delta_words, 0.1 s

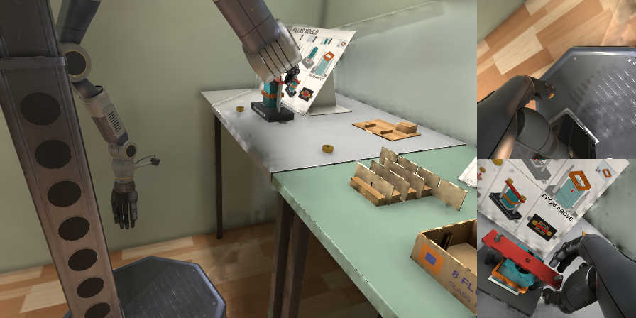R 134 187 952, 0 100 1, 94 0 34, 33, tips 15 23 124, 23 71 125, 6 70 125, -10 41 65, -21 39 59. L -339 615 797, 26 69 -68, 40 -72 -57, 96, tips 15 12 123, 21 -106 124, 4 -106 125, -13 -107 122, -28 -104 102. Base. Camera 1109, 1 43 90, 100 -1 0

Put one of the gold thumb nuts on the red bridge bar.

R up 2 near 1 close 1t500500500i500499500m500500500r500500500l500500500 L right 0 tipaway 0 B500500500
